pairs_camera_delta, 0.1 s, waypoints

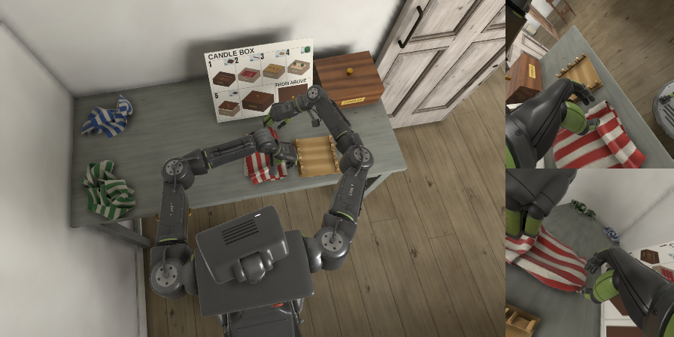R 86 -169 1312, -27 40 88, -95 5 -31, 35, tips 15 22 124, 24 72 125, 6 72 125, -10 40 66, -22 40 59. L 115 -12 1249, -12 39 91, -98 11 -18, 35, tips 15 -22 124, 24 -72 125, 6 -72 125, -10 -40 65, -21 -39 59. Base. Camera 2052, -2 -36 -93

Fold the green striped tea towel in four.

R: position x=+0 y=-6 z=-15 rotation rx=+0.2 ry=+0.7 rz=-0.2 grip=+4 thumb thumb_x=+0 thumb_y=-3 thumb_z=+0 index index_x=+0 index_y=+2 index_z=+0 middle middle_x=+0 middle_y=+2 middle_z=+0 ring ring_x=+0 ring_y=+0 ring_z=+0 little little_x=+0 little_y=+0 little_z=+0 | L: position x=+0 y=-6 z=-15 rotation rx=-0.1 ry=+0.2 rz=-0.2 grip=+5 thumb thumb_x=+0 thumb_y=+3 thumb_z=+0 index index_x=+0 index_y=-2 index_z=+0 middle middle_x=+0 middle_y=-2 middle_z=+0 ring ring_x=+0 ring_y=+0 ring_z=+1 little little_x=+1 little_y=+0 little_z=+0 | base forward=+0 left=+0 turn_left=+0.0
